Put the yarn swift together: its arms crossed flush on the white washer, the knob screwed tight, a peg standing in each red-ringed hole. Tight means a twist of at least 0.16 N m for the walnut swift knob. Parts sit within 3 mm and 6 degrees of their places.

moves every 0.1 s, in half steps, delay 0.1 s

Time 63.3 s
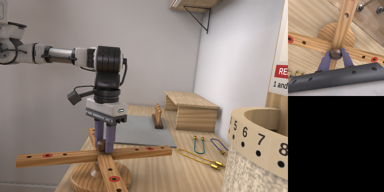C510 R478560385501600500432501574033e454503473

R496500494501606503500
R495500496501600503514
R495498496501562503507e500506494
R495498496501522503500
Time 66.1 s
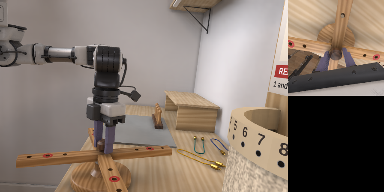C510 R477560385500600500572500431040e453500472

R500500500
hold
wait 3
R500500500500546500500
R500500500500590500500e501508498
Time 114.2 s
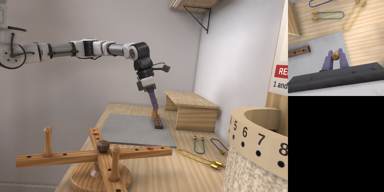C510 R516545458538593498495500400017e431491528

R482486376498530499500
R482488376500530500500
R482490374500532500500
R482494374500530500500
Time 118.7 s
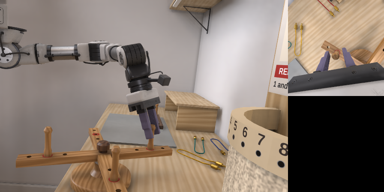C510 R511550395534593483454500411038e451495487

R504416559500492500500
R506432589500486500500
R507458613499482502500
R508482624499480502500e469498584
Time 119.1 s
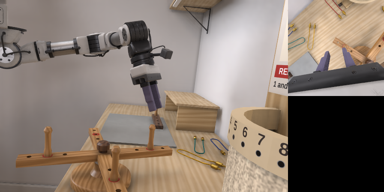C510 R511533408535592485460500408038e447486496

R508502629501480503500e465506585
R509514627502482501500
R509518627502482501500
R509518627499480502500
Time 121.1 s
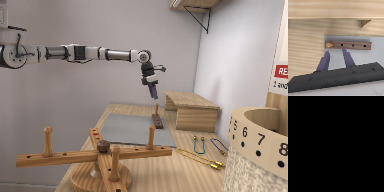C510 R520550545533594509528499404038e411498547

R511526517501500498500
R505510504
hold
R500500500
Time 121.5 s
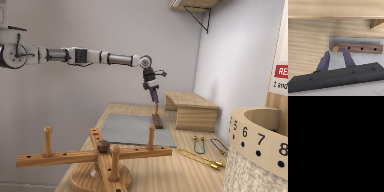C510 R522556550534594509528500404038e412502546

hold
R504510501
R508524503
R511536504
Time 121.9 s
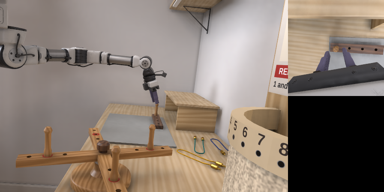C510 R523557551534594510528500404038e412502546

R514544503
R512540502
R509530503
R505516504
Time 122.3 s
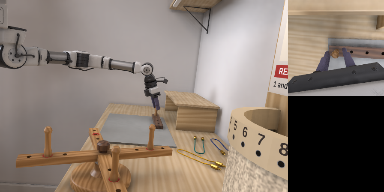C510 R526566552534594509528500404038e415507545

hold
hold
R500500500500500500462
hold
hold
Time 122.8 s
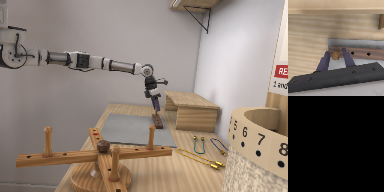C510 R526567552534594510528500404038e416508544

hold
hold
hold
R500498500
R500490500
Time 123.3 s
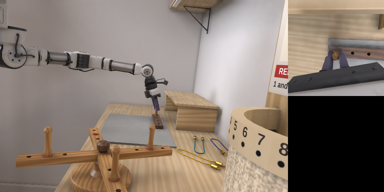C510 R526567552534594510528500404017e416508544

R500480500
R500470500
R500464500
R500464500
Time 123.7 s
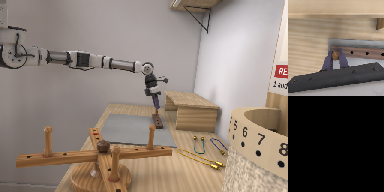C510 R526563552534594509528500404017e416506544

R500470500
R500484500
hold
hold
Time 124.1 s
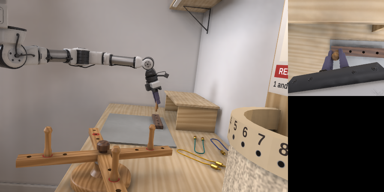C510 R526557552534594509528500404017e416503544

R494490483
R481482463500502500500
R471478440500506500500
R463482420500510500500e472488518
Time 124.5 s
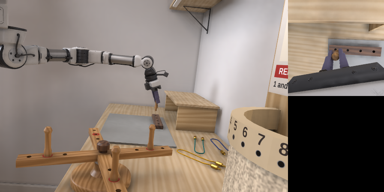C510 R524555548534594510527500404017e414501545

R457484403500514500500e468492518
R451484395499518502500
R448486391499520502500
R449488390497522501500
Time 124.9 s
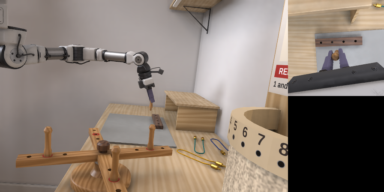C510 R515551528535593507518501402017e407498549

R449488390497522501500
R449486390499522502500
R449486390500522500500
R450488388498522499500
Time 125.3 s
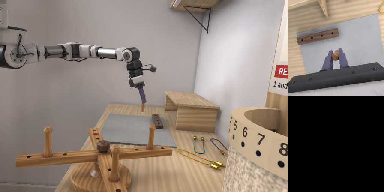C510 R504549504535594501501500400017e405495550

R450488388497522501500
R449488390499522502500
R450488392500520500500
R449486390500520500500
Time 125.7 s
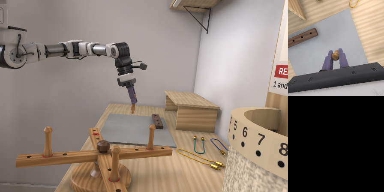C510 R493546480535594495485500401017e409492547

R449486390499522502500
R448488391499522502500
R450490392500522500500
R450492392500520500500
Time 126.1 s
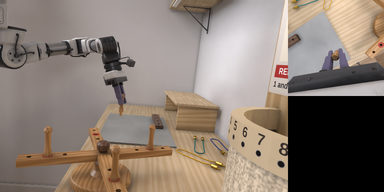C510 R481543455533594490470500405017e417489541

R448496391497520501500
R449502394497518501500
R455510407500512500500
R463518422500506500500
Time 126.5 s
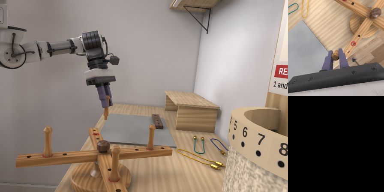C510 R470542432531594485456500410017e429486529

R474520444
R483520464
R492514482
hold
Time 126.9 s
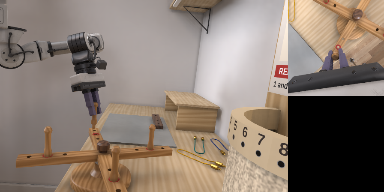C510 R464547419531594484454500411017e437486518

hold
hold
R502500501
R507502498
R510504495
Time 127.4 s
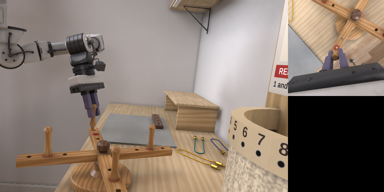C510 R464547418531594484453500412017e438486517

R510504495
R510502495
R510502495
R508502495
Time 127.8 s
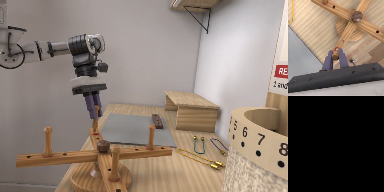C510 R466548417531594484454500411017e438487516

R505506498
R502510501
R500510500
R498510499
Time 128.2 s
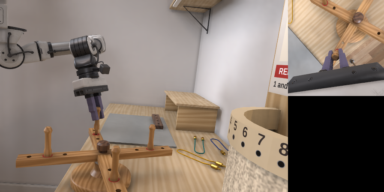C510 R467549416531594484453500411017e439487516

R498512499
R500512500
R500512500
R500510500
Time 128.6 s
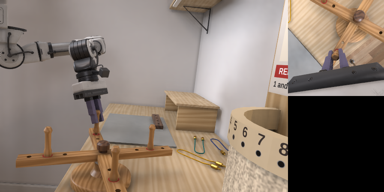C510 R467552416531594484453500411017e439489516

R500508500
hold
R500502500
hold
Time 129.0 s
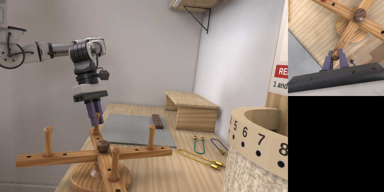C510 R467554416531594484453500412017e440489515

hold
R500500500500500500521
hold
hold
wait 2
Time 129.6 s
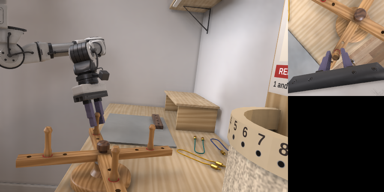C510 R467554416531594484453500412037e440489515

hold
R499490502
R497470501
R492446505
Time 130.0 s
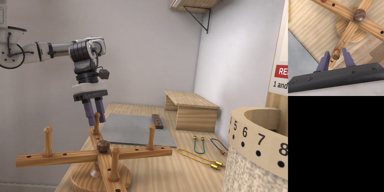C510 R467552416531594484454500411038e440489516

R478428513e483470513
R460418522500500500528e474466525
R444416531e465462532
R436424534
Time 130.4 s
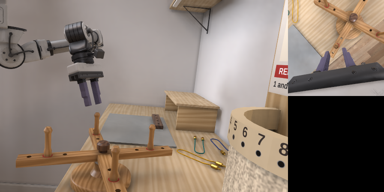C510 R460536420531594483453500412038e435482519

R439436533
R447452528
R458466521
R474480514
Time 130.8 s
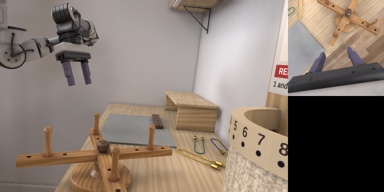C510 R448523426531593484453500412066e427476526

R489492507
R497498501
hold
hold
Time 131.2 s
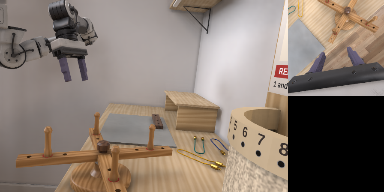C510 R445521428531594484453500412066e425475528

hold
hold
hold
hold
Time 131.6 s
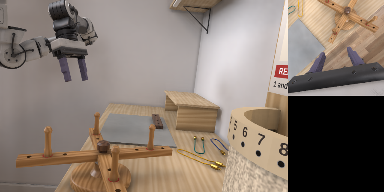C510 R445521428531594484453500412066e425475528

hold
hold
hold
hold
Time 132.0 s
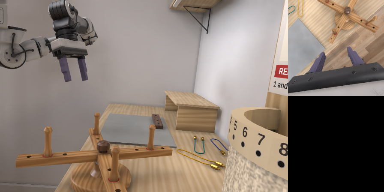C510 R445521428531594484453500412066e425475528

done
